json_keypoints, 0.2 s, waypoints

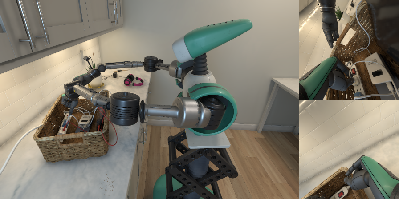R 735 -140 1076, 26 84 -47, 88 -40 -23, 0, tips 15 38 124, 16 58 126, 6 44 74, -10 40 66, -21 39 60. L 686 2 1010, 34 12 -93, -39 92 -3, 0, tips 15 -37 124, 17 -51 125, 6 -43 70, -10 -41 62, -21 -39 56. Base. Camera 214 735 1494, 6 -88 -47, -100 -7 1
{"right": {"points": [703.2, -241.3, 1131.6, 726.0, -135.9, 1078.1, 743.7, -144.0, 1073.4], "thumb": [15.2, 37.7, 124.3], "index": [15.8, 57.6, 125.9], "middle": [6.2, 43.7, 74.3], "ring": [-9.7, 40.0, 65.9], "little": [-21.3, 38.8, 59.6]}, "left": {"points": [644.7, -12.1, 1122.3, 681.8, 11.2, 1010.1, 689.6, -7.2, 1010.7], "thumb": [14.7, -37.1, 124.4], "index": [16.7, -50.5, 125.4], "middle": [6.1, -43.3, 69.7], "ring": [-9.5, -40.8, 62.2], "little": [-20.9, -39.3, 56.4]}, "base": [0.0, 0.0, 0.000]}

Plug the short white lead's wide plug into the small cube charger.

{"right": {"points": [708.0, -241.2, 1119.3, 726.4, -135.2, 1064.6, 748.7, -145.3, 1058.4], "thumb": [15.3, 37.5, 124.3], "index": [12.2, 70.1, 128.0], "middle": [6.1, 43.6, 74.0], "ring": [-9.8, 40.1, 64.9], "little": [-20.7, 38.8, 58.9]}, "left": {"points": [652.3, -11.1, 1112.4, 687.8, 13.0, 999.9, 695.8, -5.3, 1000.2], "thumb": [16.1, -45.2, 121.8], "index": [17.7, -42.7, 122.6], "middle": [6.2, -43.3, 70.0], "ring": [-9.6, -40.9, 62.2], "little": [-20.6, -39.3, 56.5]}, "base": [0.1, -0.1, 0.000]}
